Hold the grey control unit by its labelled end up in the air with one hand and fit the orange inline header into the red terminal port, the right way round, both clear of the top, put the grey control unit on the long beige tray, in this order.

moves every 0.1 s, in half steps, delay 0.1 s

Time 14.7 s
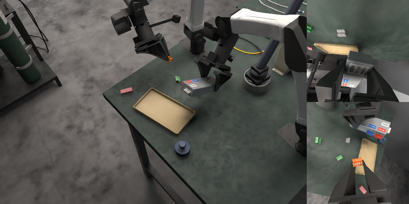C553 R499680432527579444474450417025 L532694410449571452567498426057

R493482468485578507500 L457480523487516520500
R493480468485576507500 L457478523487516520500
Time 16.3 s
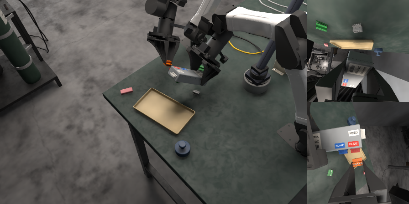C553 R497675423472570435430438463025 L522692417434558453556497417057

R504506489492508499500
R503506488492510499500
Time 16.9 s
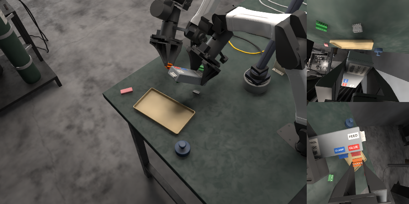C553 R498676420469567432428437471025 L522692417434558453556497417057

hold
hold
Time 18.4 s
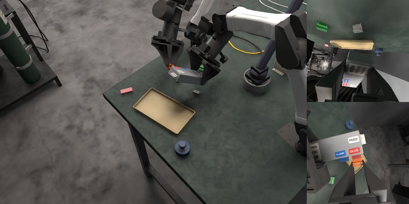C553 R499676419470566431427437472025 L522692417433558453555497417056

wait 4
R523466477486484501500 L481486542507514510500
R542448466476472498500 L476484568510524510500
R566426455466458498500 L472482599518530514500
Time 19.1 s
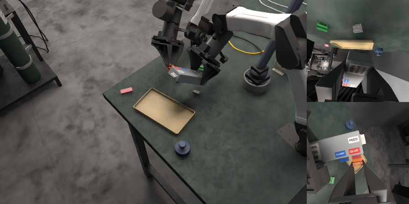C553 R499675418470566431427437472025 L522692418433558454554496416056

R594402441455442497500 L469478631530536520500
R628370433442420496500 L464468678546542528500
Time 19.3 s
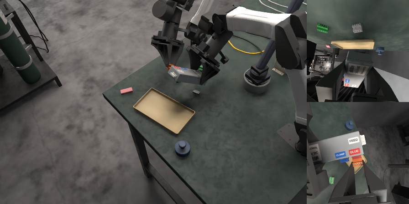C553 R499675418470565431428437472025 L522692418432558455551493414056

R658342427429402496500 L462460717559548531500
R665340427428400495500 L464460723561548531500
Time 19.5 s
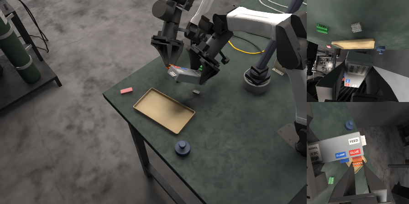C553 R499674417470565430429436471025 L522692418431558456549493413056

R660356433434406492500 L469464707557544529500
R620400446452432494500 L477474651544530522500
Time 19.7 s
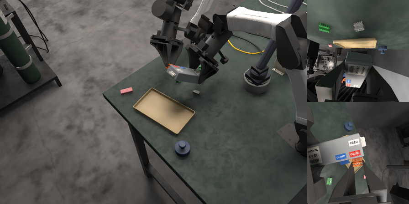C553 R499673416471563428430435471025 L521692419430557457548493413057

R577446462472460493500 L483486591528516514500
R538484481489482496500 L490488540513506508500
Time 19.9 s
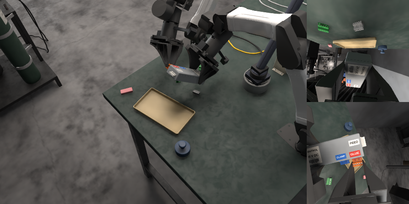C553 R499673416470564429430435471025 L521691419430556457548493413057

R510512500502498496500 L496490501502496503500
R502516506505502496500 L494488495502496503500
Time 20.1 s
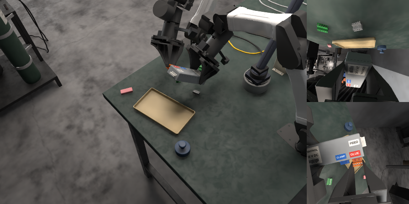C553 R500674416469565430430435471025 L522691418430556455549492413056

R501516504
R501514504503500498500
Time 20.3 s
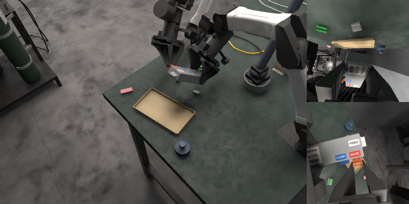C553 R499674417469565431429435471025 L522691417431556454550491414056

hold
hold
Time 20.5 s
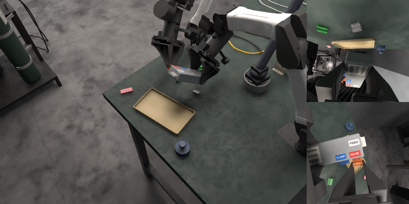C553 R499674417469566431429436471025 L522692417432557454550491414056

R494522512509506498500 L496486485498496504500
R487530520513510500500 L499484473494494502500
R486532521514510499500 L499484473
R489528518513510500500
R496520511507504500500 L496486488498498504500
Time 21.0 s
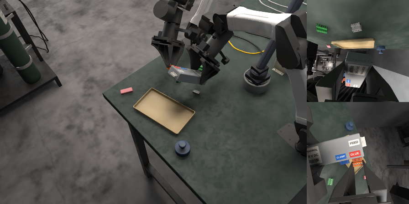C553 R499675417468566432429436471025 L522692416432557454551491414056

R502510503503500498500 L496488501501500504500
R503506500502498499500 L493486500502500506500
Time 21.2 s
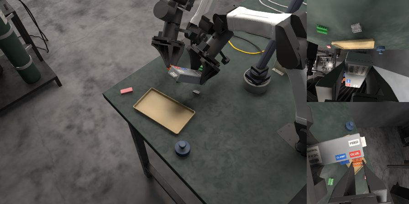C553 R499675417468566432429436471025 L522692417432557454550491414056

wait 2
L494484499
R501506502503500500510
R501506502503498500509
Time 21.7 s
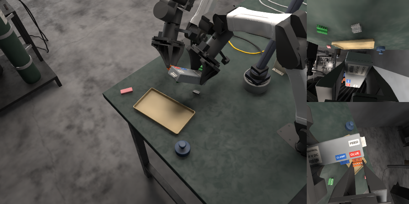C553 R499675417469566432429436471025 L522692417432557455550491414056

hold
hold
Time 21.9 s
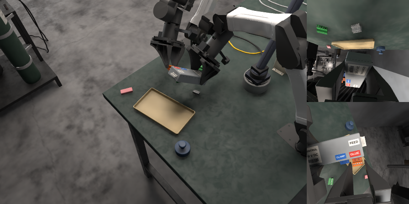C553 R499675417469566432429436470035 L522692417432557455550491414056

hold
hold
hold
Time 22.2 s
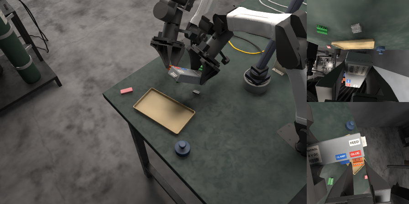C553 R499675417469566432429436470034 L522692417432557455550491414056

hold
R499502508
R495502519
R488500534
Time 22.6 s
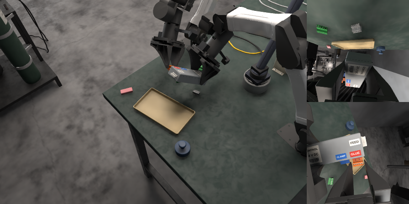C553 R499675417469567432429436470034 L522692417432557455550491414056

R481498547
R475498557
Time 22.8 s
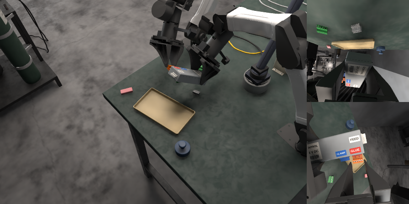C553 R498676420469567432429437469034 L522692417432557455550491414056

R471498565502498499500 L492484499
R471498585509482496500 L486486491504510502500
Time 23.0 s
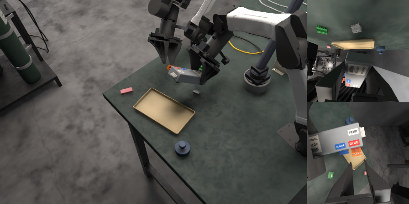C553 R496676425469567433429437469034 L522692417432557455550491414056

R472496602517466492500 L477488483508522494500
R479494604520454490500 L466490468512538486500
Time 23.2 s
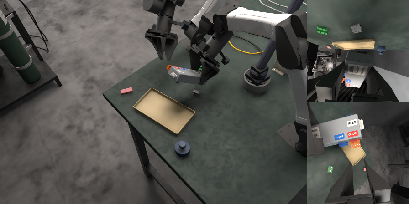C553 R494676429470568433429438468034 L522692417432558455550491414056

R486494591520452490500 L455490461514552482500
R493496570517460492500 L449490456513560478500
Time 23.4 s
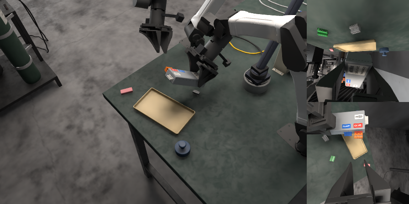C553 R491676440482575436433443452034 L520694415432564464540491409056

R496494548512468496500 L448490454512564476500
R496496528 L446490453511564474500
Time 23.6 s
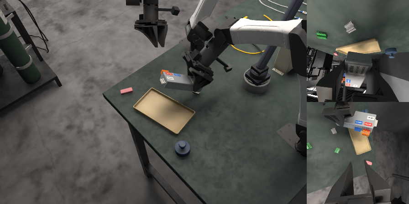C553 R490676447493579439439448440034 L516695411433571479522492403056

R497498512504490499500 L448490452508564474500
L447488450505564474500
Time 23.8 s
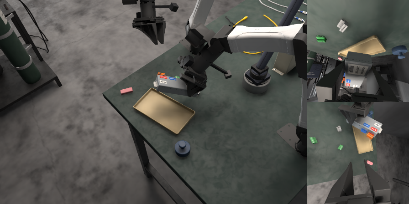C553 R490676450498580440443450435034 L513696407438578494502494400056

L440484455501562474500
L436486456497562477500
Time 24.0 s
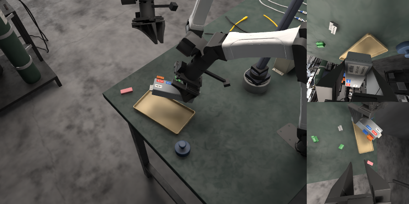C553 R490676450499581441444450434034 L510697402448585506482495402056

L439492453495562476500
L446500453492558476500
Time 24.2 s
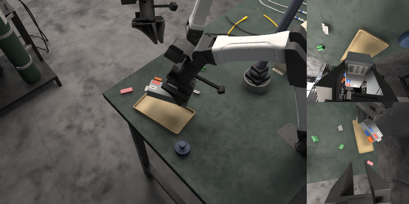C553 R490676450499581441444450434034 L506697398458589514463497407056

L453510458491550482500
L465522474494534489500
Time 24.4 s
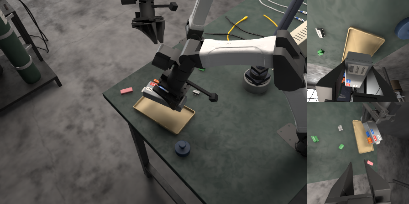C553 R490676450499581441444450434034 L502698394469593518447499415056

L479528489
L486520498
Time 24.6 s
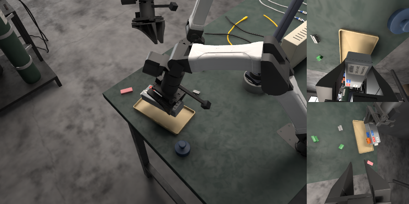C553 R490676450499581441444450434034 L499700391477595519437500422056

L487504502
hold
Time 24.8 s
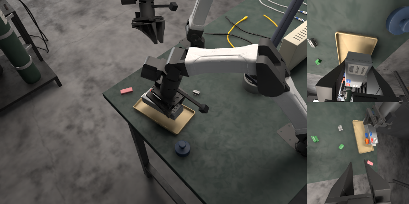C553 R490676450499581441444450434034 L499703390478596519435500424056

hold
L485504507504500505500
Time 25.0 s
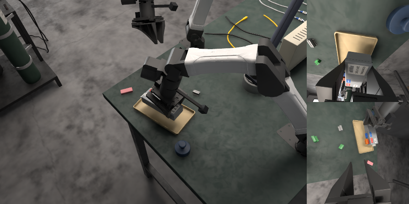C553 R490676450499581441444450434034 L499703390478596519435500424056

L480510507506500505500
L476520508506498505500
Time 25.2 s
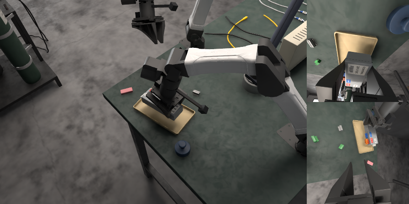C553 R490676450499581441444450434034 L499703390478596519435500424056

L474526512508498507500
L477530510506498505500
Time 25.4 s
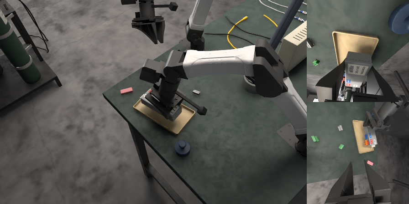C553 R490676450499581441444450434034 L498706391478596519435501424056

L483532508
L491530504504498502500
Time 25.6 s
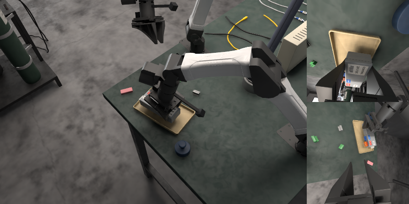C553 R490676450499581441444450434034 L496709391478595520436501423056

L498526501503498500500
L499520498502498499500
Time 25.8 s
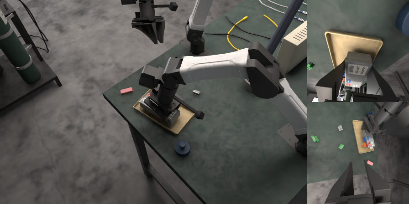C553 R490676450499581441444450434034 L496713391478595521436502423056

L497512500
hold
